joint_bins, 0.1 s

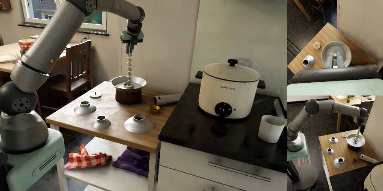R joints 30 35 23 73 12 59 -63, 686 -93 1116, 33 33 -88, 71 -71 0, 11. Torso joints 534. Base. Camera -418 -610 1411, 85 32 -42, 37 -93 4

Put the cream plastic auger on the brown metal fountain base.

128 128 128 128 128 128 128 87 128 128 128 128
